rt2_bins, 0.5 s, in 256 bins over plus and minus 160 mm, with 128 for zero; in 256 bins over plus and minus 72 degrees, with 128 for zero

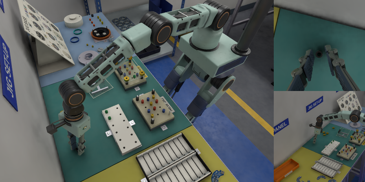R 778 139 29, 22 13 -97, 47 -88 -1, 28. Base. Camera 724 527 756, -32 -56 -77, -87 49 0

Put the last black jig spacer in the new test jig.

0 128 128 127 128 128 128 255 128 128 128
